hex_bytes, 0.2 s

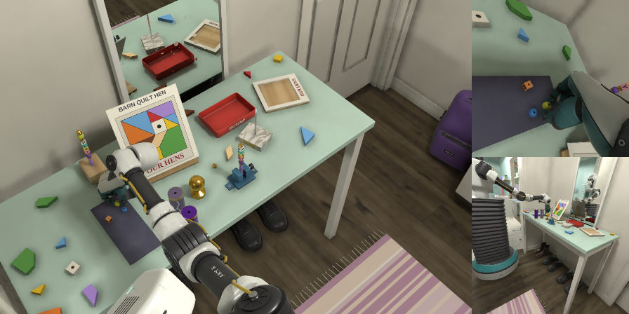R -371 1200 786, 0 100 0, -100 0 2, 4, tips 15 33 124, 15 61 125, 6 44 71, -10 40 63, -21 39 57. Base. Camera 2019, -1 78 62, 100 2 0

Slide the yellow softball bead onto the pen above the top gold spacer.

800800800800800800FFF8008008008008008008008017F48008007F47FD8027F2800800800
